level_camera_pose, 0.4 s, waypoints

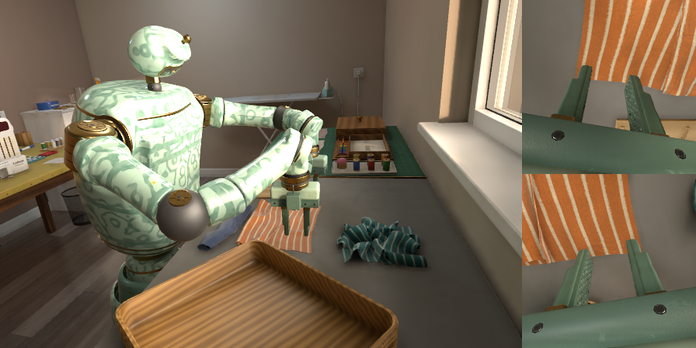R 55 404 736, -1 100 5, 98 2 -20, 36. L 110 405 951, -3 100 -3, -94 -2 33, 36. Base. Camera 454, -3 33 95, 100 8 0
R514601434499600505598502480036 L527601488497600497406498533036 B500500500

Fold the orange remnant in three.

R517602431498600504599502485032 L531603489497600497407498536032
